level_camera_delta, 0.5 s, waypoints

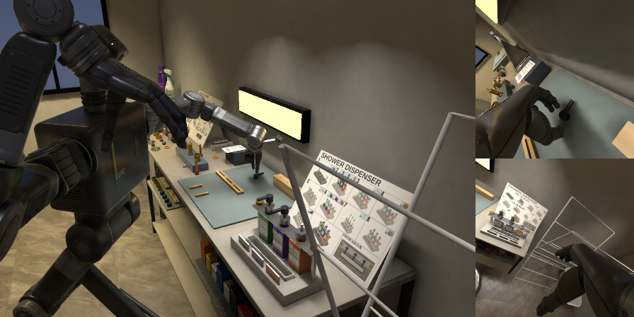R -159 187 552, 0 100 0, 97 0 24, 96, tips 15 -12 123, 21 106 124, 4 106 125, -13 107 122, -28 104 102. L 71 670 1534, 0 100 -1, 12 -1 -99, 34, tips 15 -23 124, 24 -71 125, 6 -71 125, -10 -40 66, -22 -39 60. Base. Camera 736, -1 37 93, 100 2 0

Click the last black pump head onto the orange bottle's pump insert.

R500500500500500500500t500500500 L500508511501494499499t500500500i500500500m500500500r500500500l500500499 B500500500
